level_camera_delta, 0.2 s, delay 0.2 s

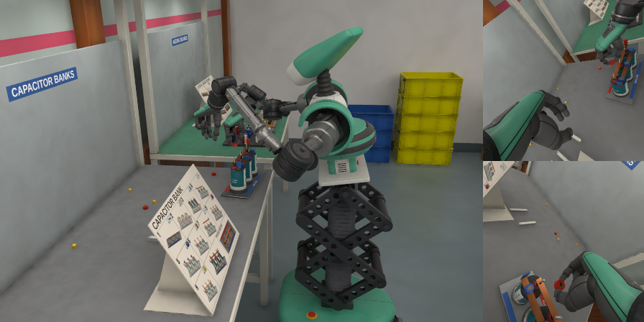R -46 568 1712, -1 100 -1, -97 -1 -26, 9, tips 15 29 124, 16 60 125, 7 45 63, -10 42 56, -22 42 51. L -117 450 1438, 0 100 1, 64 0 -77, 20, tips 15 -29 124, 24 -65 125, 6 -64 125, -10 -40 66, -21 -39 59. Base. Camera 784, -1 36 93, 100 3 0

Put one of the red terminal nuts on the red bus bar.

R509522476500500500491t500510497i501491497m500500500r500500500l501499501 L500500500500500500499t500500500i500500500m500500500r500500500l500500500 B500500500
